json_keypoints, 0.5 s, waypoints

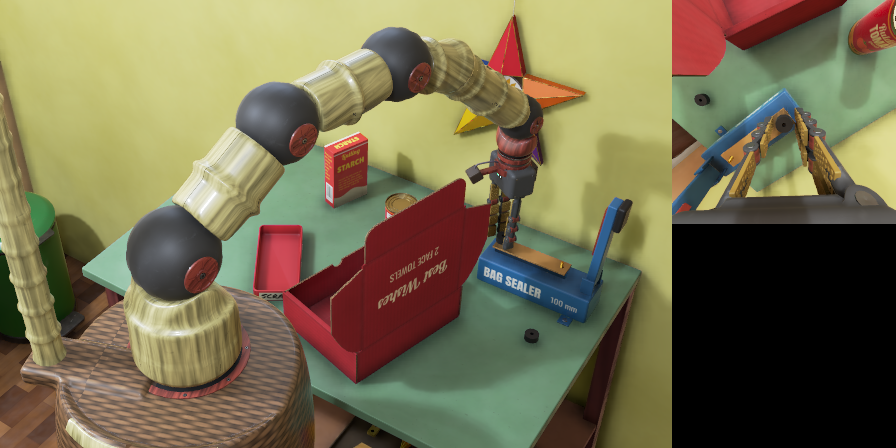R 664 -410 114, 0 1 -100, 82 58 1, 35. Base. Camera -898 -463 1425, 74 19 -64, 24 -97 -1
{"arm": {"points": [664.4, -410.9, 233.7, 641.8, -425.4, 113.5, 686.7, -393.7, 113.9]}, "base": [0.0, 0.0, 0.000]}

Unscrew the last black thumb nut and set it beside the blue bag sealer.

{"arm": {"points": [664.7, -412.5, 232.5, 640.7, -396.8, 112.8, 688.5, -424.1, 112.3]}, "base": [0.0, -0.2, 0.000]}
